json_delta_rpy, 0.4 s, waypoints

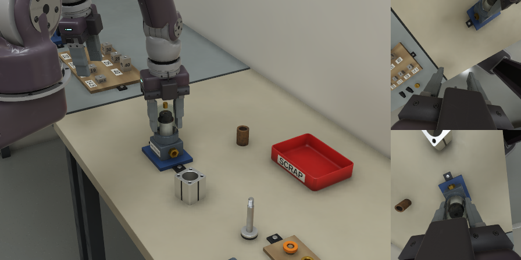R 461 -81 937, 0 0 -100, -83 56 0, 44. L 429 116 1033, 14 -3 -99, -91 -40 -11, 58. Base. Camera -362 -850 1587, 66 55 -51, 64 -77 0

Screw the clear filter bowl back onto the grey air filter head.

{"right": {"position": {"x": -0.2, "y": -1.1, "z": 0.0}, "rotation": {"roll": -0.1, "pitch": 0.0, "yaw": -28.9}, "grip": 0.36}, "left": {"position": {"x": 0.0, "y": -0.4, "z": 0.1}, "rotation": {"roll": 0.1, "pitch": 0.0, "yaw": 0.0}}, "base": {"forward": 0.0, "left": -0.1, "turn_left": 0.0}}
